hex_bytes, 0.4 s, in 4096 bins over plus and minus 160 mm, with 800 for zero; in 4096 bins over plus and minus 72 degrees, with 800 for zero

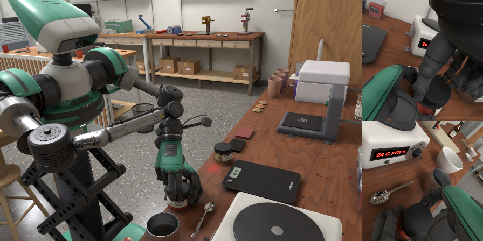R -33 502 665, 1 100 0, -8 0 -100, 55, tips 11 10 124, 23 80 125, 6 80 125, -10 43 56, -22 42 51. L -30 542 673, -27 55 -79, -95 -1 32, 59, tips 14 -10 125, 23 -84 125, 5 -83 126, -10 -42 56, -22 -42 51. Camera 564, -2 40 92, 100 5 0

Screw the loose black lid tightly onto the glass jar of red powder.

80680D7FE7EB804B0A6CC7755B489A80F94083A7FD8F983A8008008008008008007FF8007FF8008008008BA800800800800800800800800800800800800800800800
